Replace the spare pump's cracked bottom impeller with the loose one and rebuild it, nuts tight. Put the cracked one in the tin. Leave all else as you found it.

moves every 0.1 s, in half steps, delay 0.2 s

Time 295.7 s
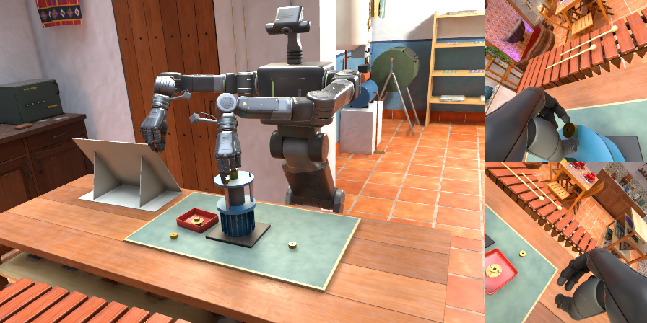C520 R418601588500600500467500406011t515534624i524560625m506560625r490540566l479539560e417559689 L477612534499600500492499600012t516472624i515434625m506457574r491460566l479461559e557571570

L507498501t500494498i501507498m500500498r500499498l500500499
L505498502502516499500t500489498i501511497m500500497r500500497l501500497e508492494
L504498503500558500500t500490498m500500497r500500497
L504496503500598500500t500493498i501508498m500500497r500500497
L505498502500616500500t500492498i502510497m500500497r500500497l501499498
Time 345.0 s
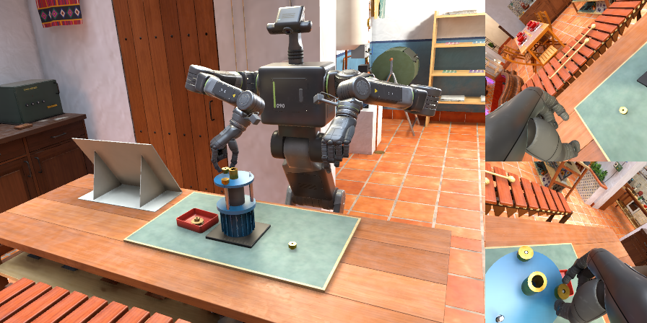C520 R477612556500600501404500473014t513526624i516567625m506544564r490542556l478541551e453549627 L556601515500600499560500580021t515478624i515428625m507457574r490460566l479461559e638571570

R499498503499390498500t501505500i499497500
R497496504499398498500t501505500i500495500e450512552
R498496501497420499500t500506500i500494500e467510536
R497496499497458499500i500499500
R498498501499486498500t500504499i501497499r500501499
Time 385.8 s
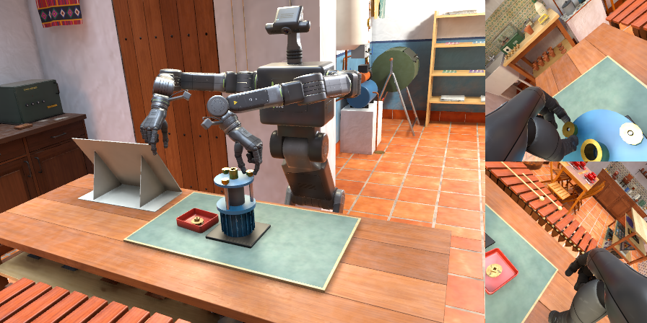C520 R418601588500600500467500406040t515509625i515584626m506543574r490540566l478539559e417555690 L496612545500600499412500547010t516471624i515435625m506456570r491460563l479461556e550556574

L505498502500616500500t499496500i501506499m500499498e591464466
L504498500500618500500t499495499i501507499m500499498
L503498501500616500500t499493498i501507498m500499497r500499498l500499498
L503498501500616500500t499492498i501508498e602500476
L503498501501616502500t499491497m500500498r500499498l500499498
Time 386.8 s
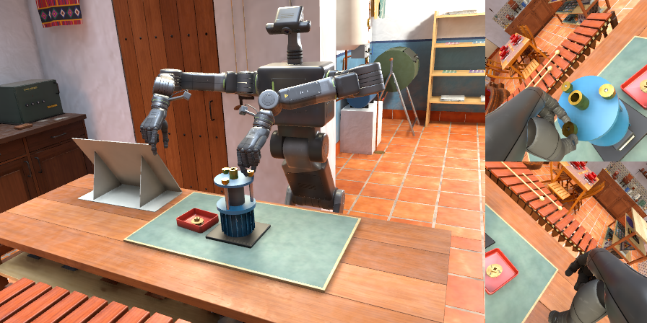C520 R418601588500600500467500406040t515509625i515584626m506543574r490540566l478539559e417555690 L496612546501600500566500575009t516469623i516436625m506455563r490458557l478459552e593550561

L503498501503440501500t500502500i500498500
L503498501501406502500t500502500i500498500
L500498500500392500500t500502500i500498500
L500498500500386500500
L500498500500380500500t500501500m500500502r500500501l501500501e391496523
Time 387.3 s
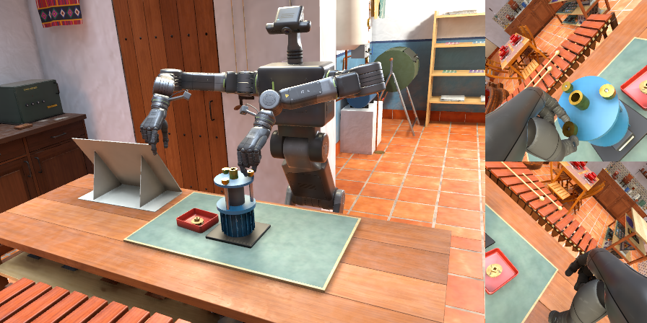C520 R418601588500600500467500406040t515509625i515584626m506543574r490540566l478539559e417555690 L497612546500600500566500575012t516472624i515434625m506455564r490459558l478459552e590549561

L503498501499380498500t500502500i500499500m500502504r500501504l501502503
L503496501499380498500m500501503l500501502
L504498503499382498500t499497501i500504500m500501508r500501507l501502506e398526537
L505498502500382500500t499497501r500500505
L504498503500396500500t499496500i500505500
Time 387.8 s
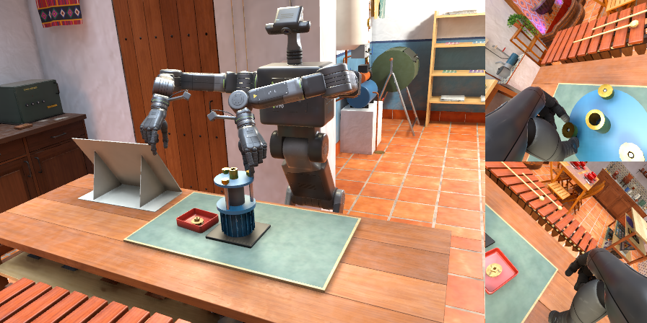C520 R418602588500600500467500406040t515509625i515584626m506543574r490540566l478539559e417555690 L496612545499600500462500592015t516474624i515431625m506457567r490460561l478460555e565550567

L504500503502438499500t500495500i500505500m500499502
Lt501496499i501504499
L504498504500498500500t501492498i501508498m500500498r500500498l500499498
L504498504500514500500t501489496i501511496m500500497r500500497l501500497
L504498503500554500500i501511497m500500497l501500497e536478482
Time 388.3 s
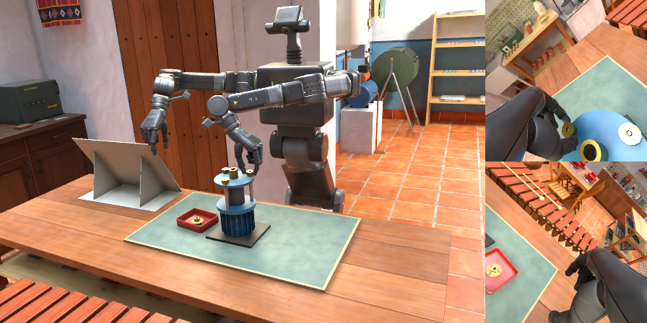C520 R418602588500600500467500406040t515509625i515584626m506543574r490540566l478539559e417555690 L496612545499600500411500546010t515471625i515435626m506457574r490460566l479461559e550556574

L504498503500594500500t500488497i501512497m500500497r500500497l501500497
L505498502500614500500i502512497m500500497r500500497
L505498502500620500500m500500497l500500498e592470466
L504498500500618500500t499489497m500500497r500500497l500500498
L503498501500618500500
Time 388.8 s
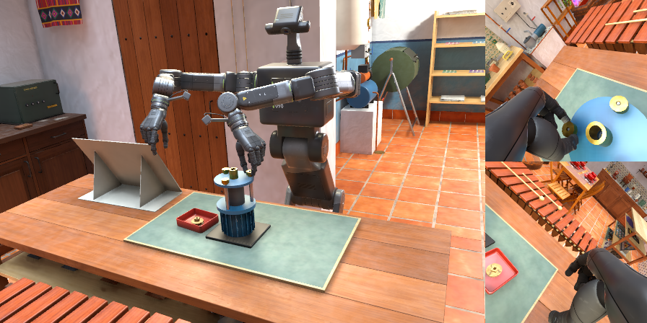C520 R418601588500600500467500406040t515509625i515584626m506543574r490540566l478539559e417555690 L496612545500600500449500586009t516470624i515436625m507456570r490460562l480461555e562551568

L503498501500618500500t498489497m500500497r500499497l500499498e603500478
L504498500499616503500
L504498500499608503500m500500497
L504498500501600502500t499491497i502510497l500499499e564508495
L504498498501568502500t499496499i500504499m500499500
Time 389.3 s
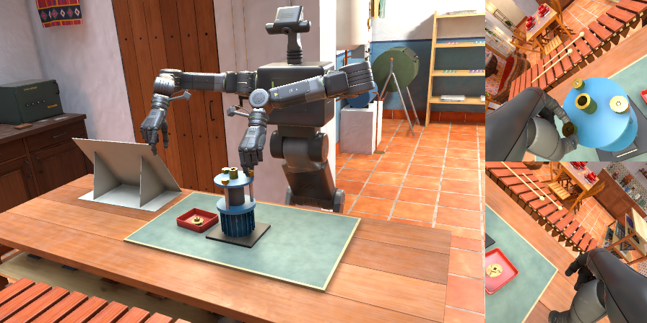C520 R418602588500600500467500406040t515509625i515584626m506543574r490540566l478539559e417555690 L496612546501600500548500588009t516470624i515436625m507456565r490459558l479460552e587549561

Lt500501500i499500500m500500502l500500501
L502498499500474500500t500501500i500499500r500500501l500501501
L502498499500428500500t500502500i500498500
L503498501500402500500t500502500i500498500
L502498499498390501500t500503500i500497500
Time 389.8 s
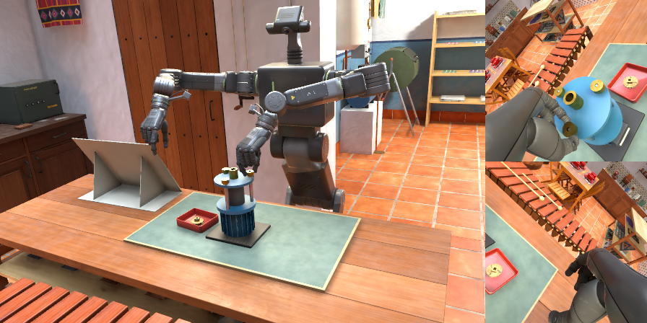C520 R418601588500600500467500406040t515509625i515584626m506543574r490540566l478539559e417555690 L497612545500600500579500561011t516472624i515434626m507456565r491459558l479460552e594550561

L502496499498382501500m500500501l501500501
L501498502498380501500m500500504r500500503l500500503e393500524
L503498501500380500500t499501500m500500506r500500504
L503498501499382498500m499500506
L503498501502382499500t499495500i500506500m499500505r499500505l501501505e396530538
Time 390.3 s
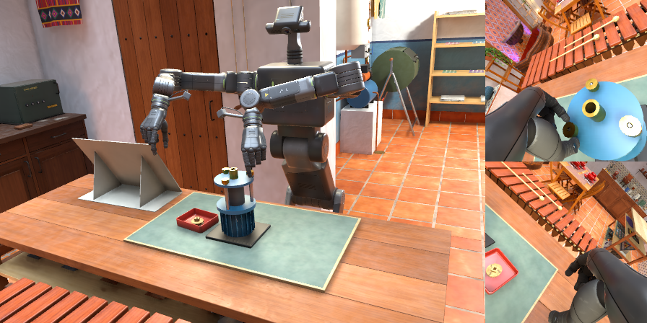C520 R418602588500600500467500406040t515509625i515584626m506543574r490540566l478539559e417555690 L496612545499600500496500600016t516475624i515431626m507456567r491459559l479460554e574549564

L502498504502382499500
L504498503500406500500i500507500
L504500504499452498500t500496500i500502499r500500501
Lt500498499i500505498
L504498503500500500500t501494498i501509497m500500498r500500498l500499498
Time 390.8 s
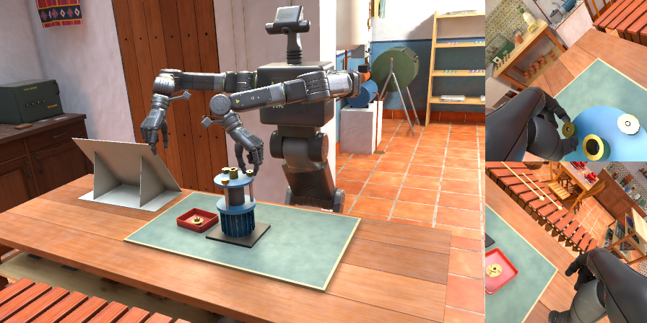C520 R418602588500600500467500406040t515509625i515584626m506543574r490540566l478539559e417555690 L496612545499600500414500551010t515471624i515434626m506457574r490459566l479461560e551556574

Lt501490497i502513497m500500497r500500497l501500497
L503498501500508500500
L503498501500546500500m500500497r500500497l501500497
L503498501500588500500m500500497r500500497e563468469
L503496501500612500500m500500497l500500497
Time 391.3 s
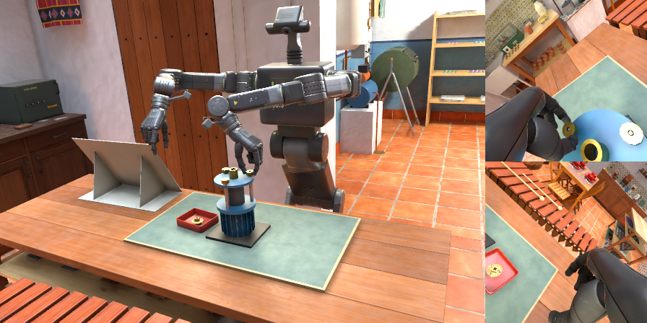C520 R418601588500600500467500406040t515509625i515584626m506543574r490540566l478539559e417555690 L496612545500600500412500548008t515470624i516437626m506456572r490460563l479461557e550556574

L503498501500618500500t501490497m500500497r500500497l500500498e591466467
L503498501501616502500
L503498501501616502500m500500497r500499497l500499498
L503498501500616500500e600498477
L504498503500616500500m500500497r500499498
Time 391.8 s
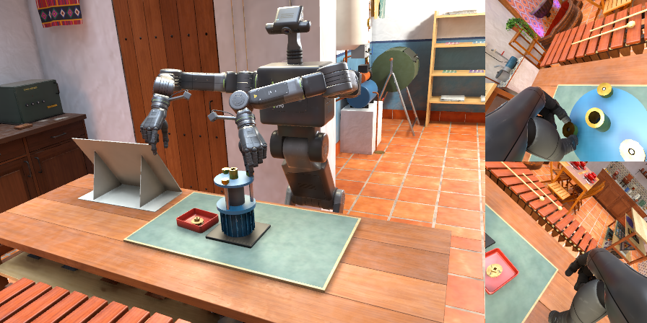C520 R418601588500600500467500406040t515509625i515584626m506543574r490540566l478539559e417555690 L496612545500600500484500599009t515470624i516437626m506456567r490460559l479461554e571549565

L504498503500610500500
L503498501501602502500l500499499e566510494
L503496501501574502500t500495499i500505499
L503496501501536502500t500501500i500501500m500500501l500500501
L503498501501484502500i500499500l500501501
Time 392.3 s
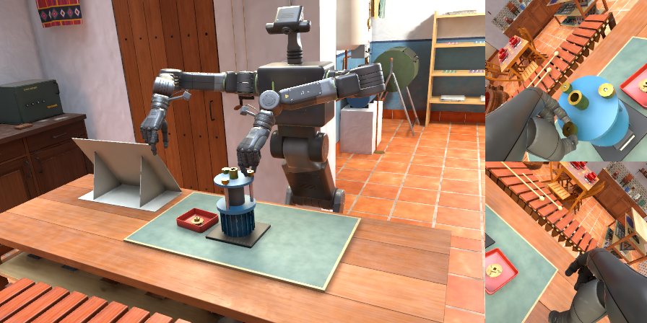C520 R418602588500600500467500406040t515509625i515584626m506543574r490540566l478539559e417555690 L496612545501600499574500567008t516470624i516437626m506456564r490459557l479460552e593550561

L503498501501436502500t499502500i500499500r500500501
L501498502500404500500t500502500i500498500
L501498502500390500500t500503500i500497500
L502498499500384500500t500503500i500497499
L502498499500380500500t500501500i500497499e391500523
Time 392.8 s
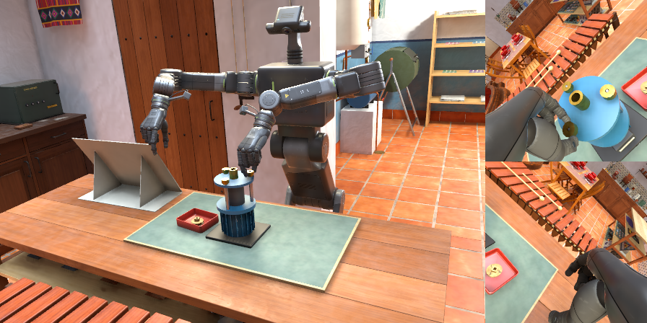C520 R418601588500600500467500406040t515509625i515584626m506543574r490540566l478539559e417555690 L497612545500600500558500582012t515472624i515434626m506456565r490459558l478460552e590549561

L503498501499380498500t500501500m500500504r500500502l501500502
L503498501499380498500i500499500m500500506r500501504l501500503e392512535
L504498503502380499500t500496500i500504500m500500509r500501508l501501507
L504496503500382500500i500507500m500500506
L504500504502400499500i500504500
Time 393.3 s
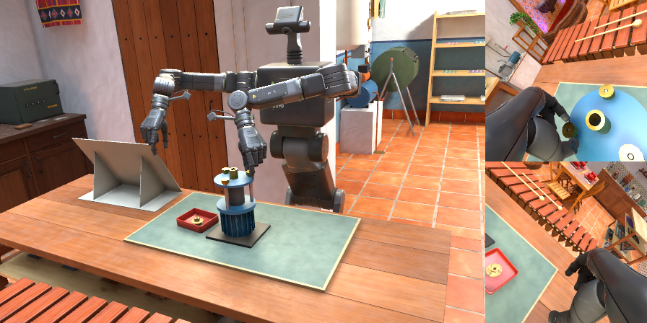C520 R418601588500600500467500406040t515509625i515584626m506543574r490540566l478539559e417555690 L496613545499600500460500591016t515475624i515430625m506456568r490459560l479460554e565550567

L504500503499444498500t500497500i500504500
Lt500501500i500501500
L505498502500498500500t500497499i500506498r500500499l500499499
L505498502500518500500t501493498i501510497m500500497r500500497l500500498
L503498501500560500500t501489497i501512496l501500497e541478480
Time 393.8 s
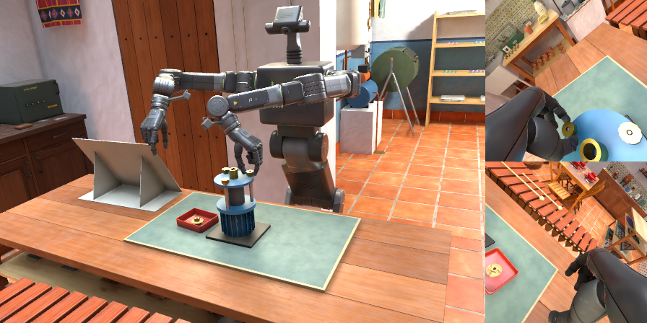C520 R418602588500600500467500406040t515509625i515584626m506543574r490540566l478539559e417555690 L496612545500600499411500546011t515471624i515434626m506457574r490460566l479461560e550556574

L503498501500598500500i501510497m500500497r500500497l501500497
L504496503500614500500m500500497r500500497e585464465
L504496503500616500500t499491498m500500497r500500497l500500497
L503496501500616500500m500500497r500500497e595478471
L503496501500618500500m500500497r500500497l500500498
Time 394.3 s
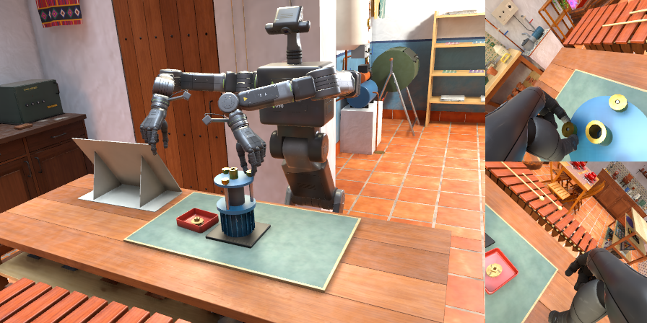C520 R418601588500600500467500406040t515509625i515584626m506543574r490540566l478539559e417555690 L496613545500600500451500587009t517470624i515436625m506456570r490460562l479461556e562551568

L503498501501618502500m500500497r500499497l500499498e603500478
L504498500501616502500
L504496500501606502500m500500497l500499498e584514490
L504496500499596503500t499493498i502508498e560510495
L502496499499564503500t499498499i500504499m500499500l501500500
